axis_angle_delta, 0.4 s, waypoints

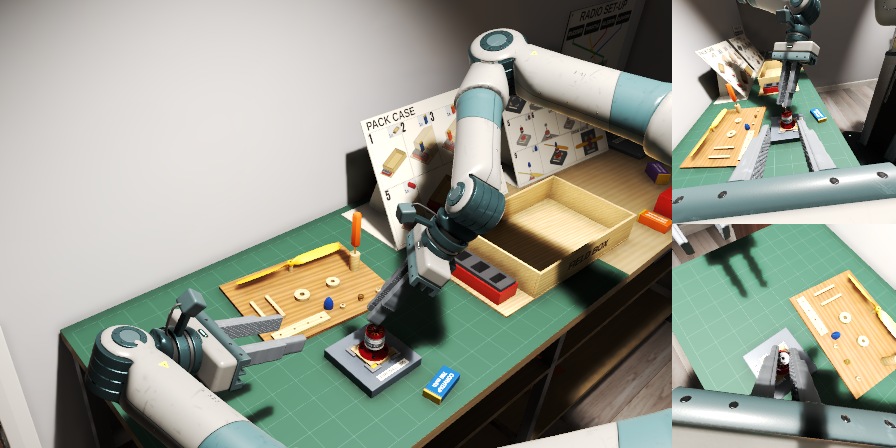R 545 -117 121, 49 14 -86, 27 -96 -1, 18. L 646 49 183, -47 -80 -37, -86 51 0, 45. Base. Camera 392 681 835, 23 -80 -56, -95 -31 5

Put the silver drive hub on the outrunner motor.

right position: 0.0 0.0 -0.5; gripper: 0.0
left position: 0.0 0.0 0.0
base: 0.0 0.0 0.0
